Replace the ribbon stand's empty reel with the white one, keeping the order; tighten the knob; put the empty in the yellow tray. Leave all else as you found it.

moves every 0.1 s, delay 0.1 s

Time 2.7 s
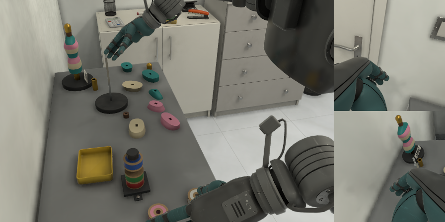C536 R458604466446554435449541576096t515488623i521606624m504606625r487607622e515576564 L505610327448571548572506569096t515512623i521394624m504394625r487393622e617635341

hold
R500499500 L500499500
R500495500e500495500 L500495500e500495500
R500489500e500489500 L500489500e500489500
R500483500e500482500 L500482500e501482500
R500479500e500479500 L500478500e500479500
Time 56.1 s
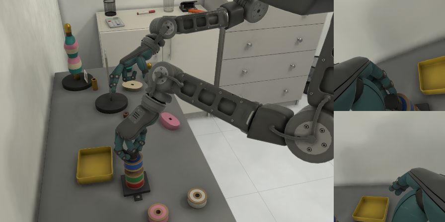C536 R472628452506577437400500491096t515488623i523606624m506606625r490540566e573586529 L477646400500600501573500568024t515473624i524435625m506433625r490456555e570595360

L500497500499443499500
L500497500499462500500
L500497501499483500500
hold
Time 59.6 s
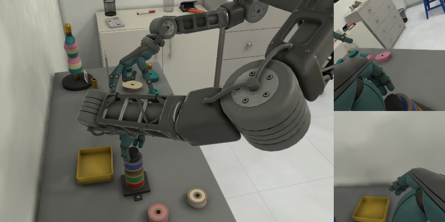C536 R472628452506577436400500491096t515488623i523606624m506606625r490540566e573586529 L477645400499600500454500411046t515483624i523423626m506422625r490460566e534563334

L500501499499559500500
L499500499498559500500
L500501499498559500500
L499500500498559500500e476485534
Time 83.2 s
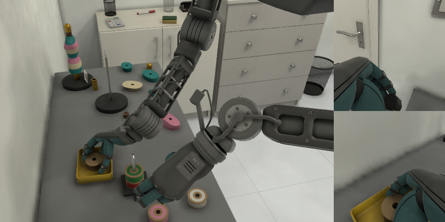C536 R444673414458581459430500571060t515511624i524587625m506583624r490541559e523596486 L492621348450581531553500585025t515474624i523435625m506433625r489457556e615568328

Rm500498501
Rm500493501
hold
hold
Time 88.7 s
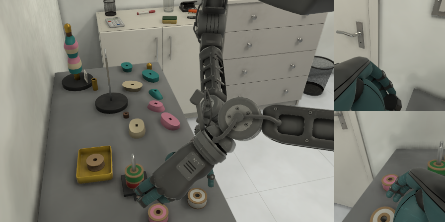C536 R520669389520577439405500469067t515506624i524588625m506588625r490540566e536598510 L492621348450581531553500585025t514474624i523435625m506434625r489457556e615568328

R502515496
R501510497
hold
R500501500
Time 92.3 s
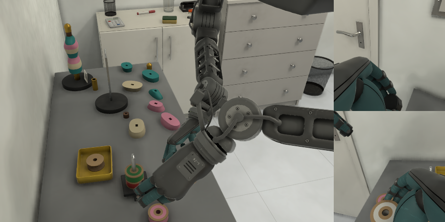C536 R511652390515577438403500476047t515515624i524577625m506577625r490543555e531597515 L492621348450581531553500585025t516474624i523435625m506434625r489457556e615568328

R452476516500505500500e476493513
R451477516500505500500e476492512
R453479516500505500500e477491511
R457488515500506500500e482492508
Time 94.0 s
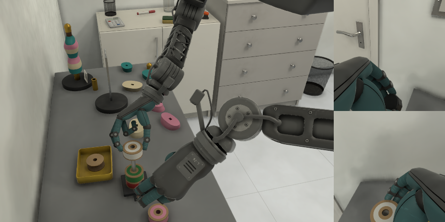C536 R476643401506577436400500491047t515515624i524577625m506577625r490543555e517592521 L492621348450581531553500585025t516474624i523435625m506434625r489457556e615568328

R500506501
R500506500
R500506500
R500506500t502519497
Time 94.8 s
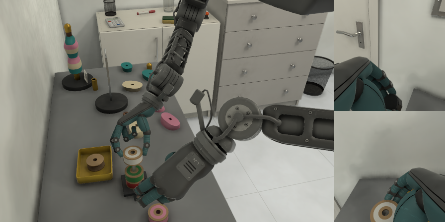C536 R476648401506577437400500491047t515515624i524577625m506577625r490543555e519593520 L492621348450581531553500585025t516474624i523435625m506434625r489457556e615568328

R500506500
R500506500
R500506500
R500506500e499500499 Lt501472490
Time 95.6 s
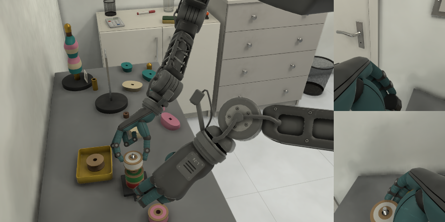C536 R476653401506577436400500491047t515515624i524577625m506577625r490543555e519593519 L492621348450581531553500585025t514474624i523435625m507433625r489457556e615568328

R500507500
R500507499
R500506500 Lt504472490
R500506500
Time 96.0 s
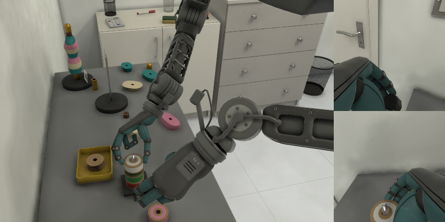C536 R476655401506577436400500491047t515515624i524577625m506577625r490543555e520594518 L492621348450581531553500585025t514474624i523435625m507433625r489457556e615568328

R500506500
R500506499
R500506500
hold
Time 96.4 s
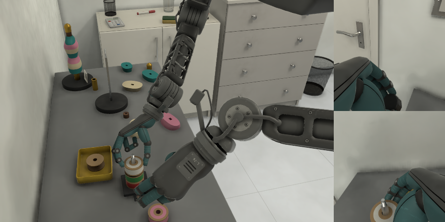C536 R476658401506577436400500491047t515515624i524577625m506577625r490543555e521594517 L492621348450581531553500585025t514474624i523435625m507433625r489457556e615568328

R500502500
hold
hold
Rt502517497i500492499m499492498 Lt505472490
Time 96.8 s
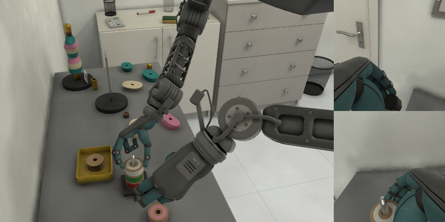C536 R476659401506577436400500491047t515515624i524577625m506577625r490543555e521594517 L492621348450581531553500585025t514474624i523435625m507433625r489457556e615568328

Rt501508499i500496500m500496499
Rt500499500i500501500m500501500
Rt500497500i500503500m500503500
Rt500496500i500504500m500504500
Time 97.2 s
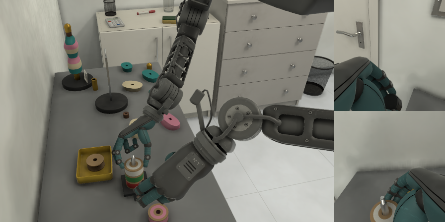C536 R476659401506577436400500491049t516514624i524578625m506578625r490543555e521594517 L492621348450581531553500585025t515474624i523435625m507433625r489457556e615568328

Rt500491500i500510500m500511500r500499503
Ri500508500m500509500r500498506
Rt500495500r500498508
hold
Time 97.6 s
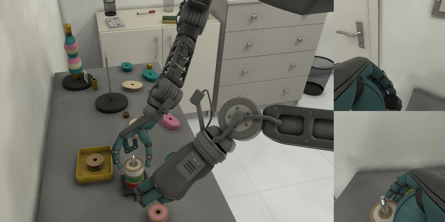C536 R476659401506577436400500491066t515506625i524587625m506587625r490542558e521594517 L492621348450581531553500585025t515474624i523435625m507433625r489457556e615568328

Rr500500504
Rr500500503
hold
hold
R500494500
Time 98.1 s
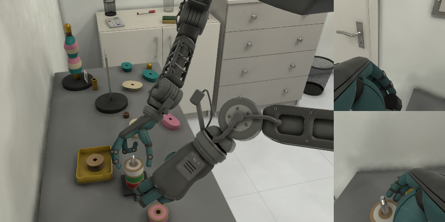C536 R476659401506577436400500491069t515505624i524588625m506589625r490540566e521594517 L492621348450581531553500585025t515474624i523435625m507433625r489457556e615568328

R500485500
R502472501500501500500e494496510
R506462502e495495513
R520462507500502500500e505496517
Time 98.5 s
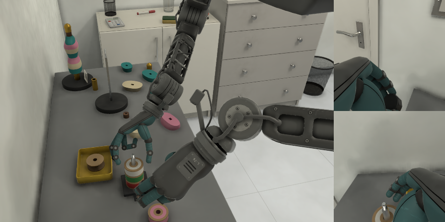C536 R477654401506577436400500491069t515505624i524588625m506589625r490540566e520594519 L492621348450581531553500585025t515474624i523435625m507433625r489457556e615568328

R536470512500503500500e519498520
R549487517500503500500e531500521
R552501518499503500500e536500518
R545521515499503500500e535500511
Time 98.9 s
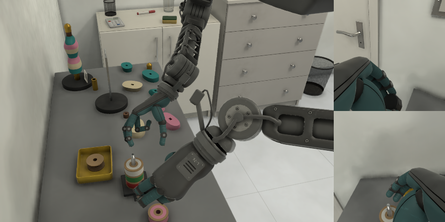C536 R489641406503577436400500495069t516505624i524588625m506589625r490540566e526593526 L492621348450581531553500585025t515474624i523435625m507433625r489457556e615568328

R533537511500503500500e529502501
R518545506500503500500e520504493
R507543502
R501536500
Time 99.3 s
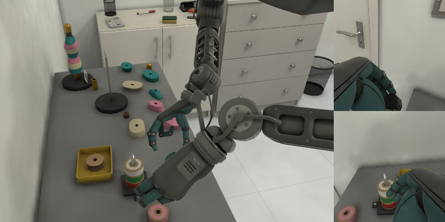C536 R503653411500577436400500499069t516505624i524588625m506589625r490540566e538593529 L492621348450581531553500585025t515474624i523435625m507433625r489457556e615568328

R500528500
R500517500
hold
hold
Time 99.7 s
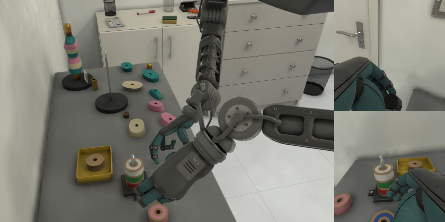C536 R503665411500576436400500500069t516505624i524588625m506589625r490540566e540595525 L492621348450581531553500585025t515474624i523435625m507433625r489457556e615568328

hold
hold
R500505498
R500511497
R500516495
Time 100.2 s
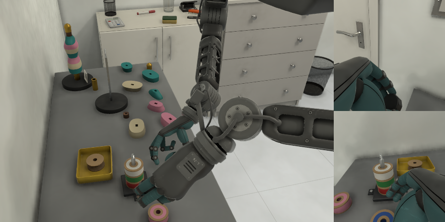C536 R503666411500577436400500500069t516505624i524588625m506589625r490540566e540595524 L492621348450581531553500585025t515474624i523435625m507433625r489457556e615568328

R500517495
R500516495e497503489
R500513495
hold
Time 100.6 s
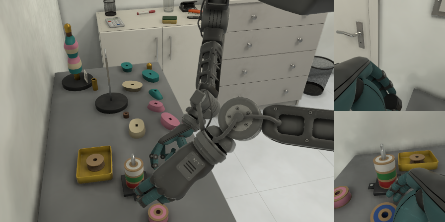C536 R503672409500576435400500500069t516505624i524588625m506589625r490540566e541596519 L492621348450581531553500585025t515474624i523435625m507433625r489457556e615568328

R500503499
hold
hold
hold
Rt499505500i500495500m500495500
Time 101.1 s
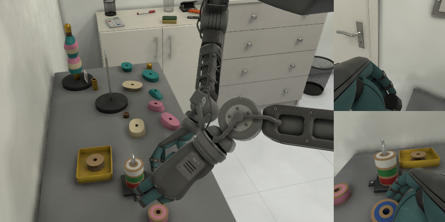C536 R503674408500576436400500500069t516505624i524588625m506589625r490540566e540597518 L492621348450581531553500585025t515474624i523435625m507433625r489457556e615568328

hold
Ri500495500m500495500
Rt500504500i500495500m500495500
Rt500504500i500495500m500495500
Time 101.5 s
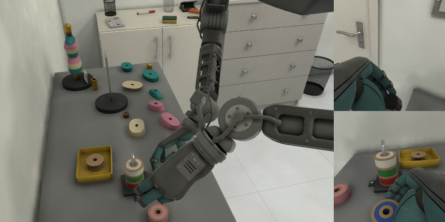C536 R503674408500577436400500500059t515509624i524583625m506584625r490540566e540597518 L492621348450581531553500585025t515474624i523435625m507433625r489457556e615568328

Rt500504500i500495500m500495500
Rt500504500i500495500m500495500
Rt500504500i500495500m500495500
Rt500499500i499500500m500495500
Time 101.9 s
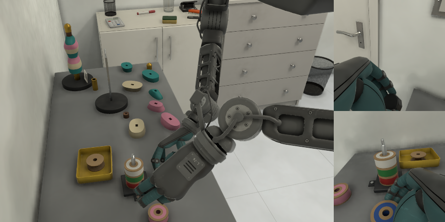C536 R503674408500577436400500500050t515513625i524578625m506578625r490540566e540597518 L492621348450581531553500585025t515474624i523435625m507433625r489457556e615568328

Rt500504500i499499500m500499500
Rt501512499i499496500m500497499r500500498
Rt501519497i500492499m500494498r500500497
Ri500491499m500492498
Rt501518497i499489498m500490497r500500497
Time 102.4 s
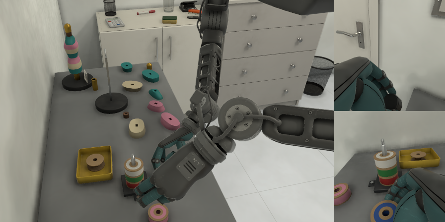C536 R503674408500577436400500500048t515514624i524577626m506577625r490541564e540597518 L492621348450581531553500585025t515474624i523435625m507433625r489457556e615568328

Rr500500497
hold
Rm500491498r500501497
hold
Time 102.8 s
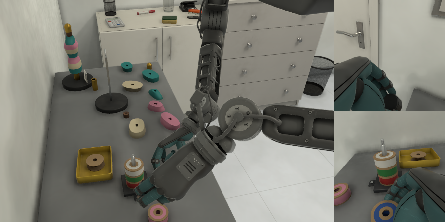C536 R503674408500577436400500500047t515514624i524576625m506576625r490541560e540597518 L492621348450581531553500585025t515474624i523435625m507433625r489457556e615568328

hold
Rr500501497
R500495500 Lm499512496
R500487500
R500477500
R500468500
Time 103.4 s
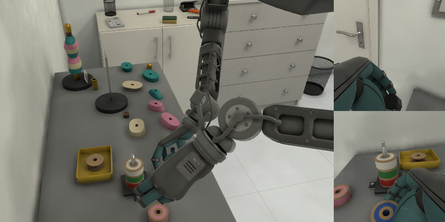C536 R503672408500577436400500500047t515514624i524576625m506576625r490542556e540596519 L492621348450581531553500585025t515474624i523435625m506433625r489457556e615568328

R499459500500499500500e495495516
R498453500e491494517
R492451498500498500500e486494515
R484451496500497500500e481496510
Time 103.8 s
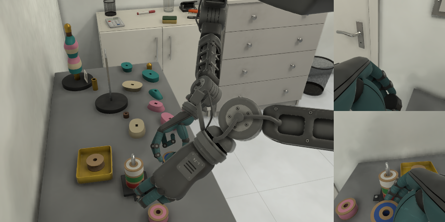C536 R503657408501577436400500499047t515514624i524576625m506576625r490542556e538595525 L492621348450581531553500585024t515474624i523435625m506433625r489457556e615568328

R471458492500496500500e473497503
R457471489500496500500e465497495
R451485487500497500500e464497490
R452495488500498500500e467497488
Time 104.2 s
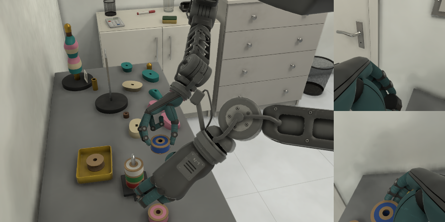C536 R492641405504577436400500494047t515514624i524576625m506576625r490542556e528593526 L492621348450581531553500585024t515474624i523435625m506433625r489457556e615568328

R465502491500498500500
R479507495
R492508498500499500500
R498505500
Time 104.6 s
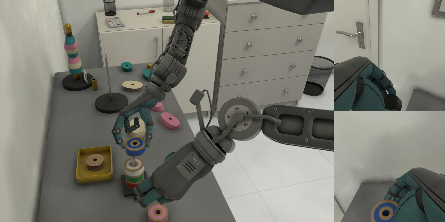C536 R477640401505577436400500491047t515514624i524576625m506576625r490542556e518592522 L491621348450581531553500585024t515474624i523435625m506433625r489457556e615568328

hold
hold
R500501500
R498503500
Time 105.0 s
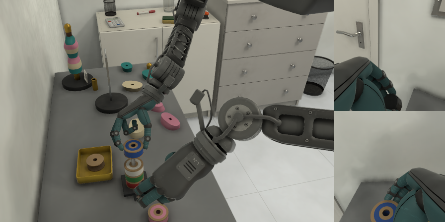C536 R477642401506577436400500491047t515514624i524576625m506576625r490542556e518592522 L492621348450581531553500585024t515474624i523435625m506433625r489457556e615568328

R498505499
R498505499 Lt502473490
R500506500
R500506501
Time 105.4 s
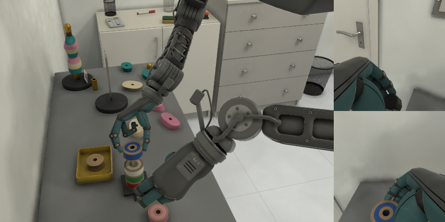C536 R476643401506577436400500491047t515514624i524576625m506576625r490542556e518593521 L492621348450581531553500585024t515474624i523435625m506433625r489457556e615568328

R500507500
R500506499
R500506500
R500506501
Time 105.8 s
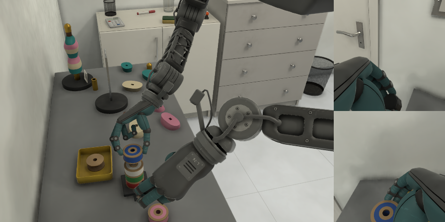C536 R476646401506577436400500491047t515514624i524576625m506576625r490542556e519593520 L492621348450581531553500585024t514473624i523435625m506433625r489457556e615568328

R500506501
R500506499
R500506499
R500506500
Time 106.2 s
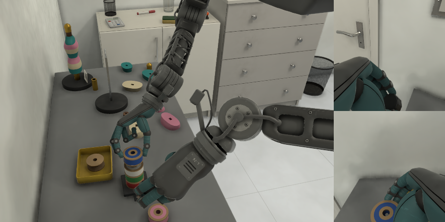C536 R476649401506577436400500491047t515514624i524576625m506576625r490542556e520593520 L492621348450581531553500585024t514473624i523435625m506433625r489457556e615568328

R500506500
R500506500
R500506500
R500506500
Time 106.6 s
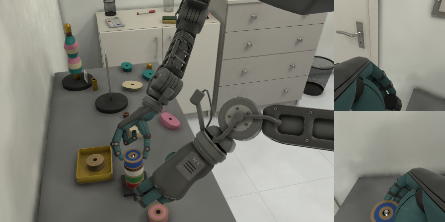C536 R476651401506577436400500491047t515514624i524576625m506576625r490542556e521594519 L492621348450581531553500585024t514473624i523435625m506433625r489457556e615568328

R500506500e498500499
hold
hold
hold
